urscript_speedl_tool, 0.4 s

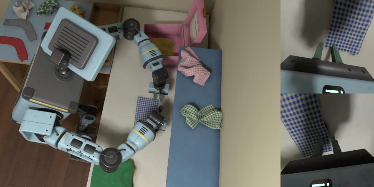R 71 1592 558, 2 99 11, 99 0 -14, 27. L 93 1591 745, -2 98 -20, -99 1 15, 27. Base. Camera 2399, -1 90 44, 100 1 0

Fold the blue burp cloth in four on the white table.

speedl(in_tool([0.001, 0.021, 0.001, 0.00, 0.00, 0.00]), a=5) # right
rq_move(171) # right
speedl(in_tool([0.000, -0.019, -0.001, 0.00, 0.00, 0.00]), a=5) # left
rq_move(172) # left
set_base([0.000, 0.000, 0.000])
